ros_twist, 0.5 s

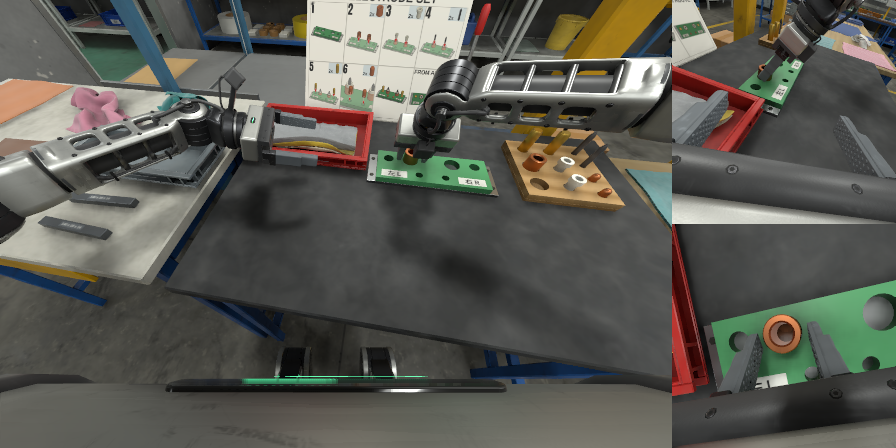R 552 -182 863, 45 -7 -89, -17 -99 -1, 47. L 504 51 938, 7 -98 -21, -100 -7 0, 110. Base. Head 0 55. Camera 112 0 1206, 57 0 -82, 0 -100 0

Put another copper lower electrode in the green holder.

right_twist: {linear: {x: 0.001, y: 0.001, z: 0.040}, angular: {x: 0.00, y: 0.00, z: 0.00}}
right_gripper: {position: 0.047}
left_twist: {linear: {x: 0.000, y: 0.000, z: 0.000}, angular: {x: 0.00, y: 0.00, z: 0.00}}
left_gripper: {position: 0.110}
cmd_vel: {linear: {x: 0.000, y: 0.000}, angular: {z: 0.000}}
head: {pan: 0.00, tilt: 0.00}
